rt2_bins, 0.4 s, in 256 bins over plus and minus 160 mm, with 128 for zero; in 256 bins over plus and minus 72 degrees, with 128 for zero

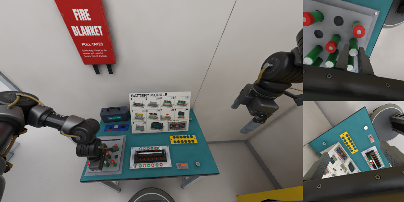R 374 -354 375, 0 0 -100, -96 28 0, 110. L 321 251 54, 0 0 -100, -100 -2 0, 20. Base. Head -2 45. Camera 132 -3 715, 71 -2 -70, -3 -100 0

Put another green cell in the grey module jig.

0 128 128 128 128 128 128 0 128 128 162 128 128 128 233 128 128 128 128 128
